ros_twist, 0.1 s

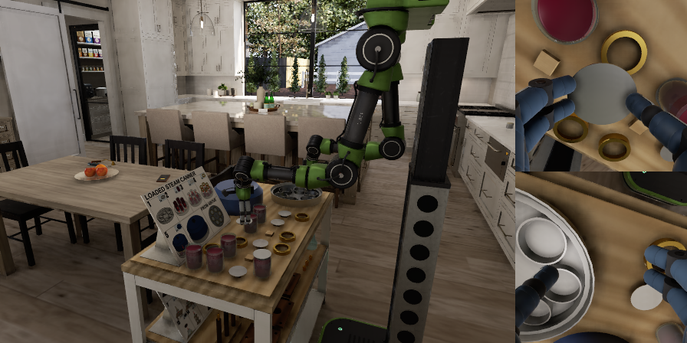R 376 -302 949, -1 2 -100, -39 92 2, 76, tips 0 -47 146, 12 46 147, -12 46 147. L 532 188 948, -1 1 -100, 53 -85 -1, 44, tips 0 31 145, 12 -30 146, -12 -31 147. Base. Camera 16 1293 1516, 36 -88 -29, -92 -38 0

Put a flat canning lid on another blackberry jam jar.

right_twist: {linear: {x: 0.000, y: 0.000, z: 0.000}, angular: {x: 0.00, y: 0.00, z: 0.00}}
right_gripper: {position: 0.077}
right_thumb: {thumb_x: 0.000, thumb_y: 0.000, thumb_z: 0.000}
right_index: {index_x: 0.000, index_y: 0.000, index_z: 0.000}
right_middle: {middle_x: 0.000, middle_y: 0.000, middle_z: 0.000}
left_twist: {linear: {x: 0.059, y: 0.146, z: 0.000}, angular: {x: 0.00, y: 0.01, z: 0.34}}
left_gripper: {position: 0.029}
left_thumb: {thumb_x: 0.000, thumb_y: 0.000, thumb_z: 0.000}
left_index: {index_x: 0.000, index_y: 0.000, index_z: 0.000}
left_middle: {middle_x: 0.000, middle_y: 0.000, middle_z: 0.000}
cmd_vel: {linear: {x: 0.000, y: 0.000}, angular: {z: 0.00}}
